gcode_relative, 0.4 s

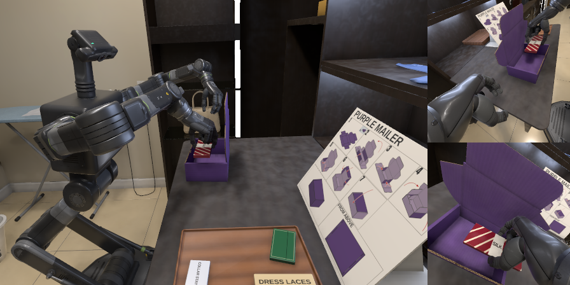R 458 -56 114, -1 17 -99, 100 0 -1, 34, tips 15 11 124, 15 76 125, 6 45 63, -10 43 56, -22 42 51. L 440 286 146, -21 -27 -94, -79 61 0, 41, tips 15 -19 124, 23 -74 126, 6 -75 125, -10 -40 66, -22 -39 60. Base. Camera 575 -916 484, -9 92 -39, 100 8 -4

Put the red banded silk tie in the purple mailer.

T1 G91 G1 X6.3 Y46.0 Z-45.3 A0.0 B0.0 C0.0 S19.1
T2 G91 G1 X0.0 Y0.6 Z-0.1 A0.0 B0.0 C0.0 S40.6
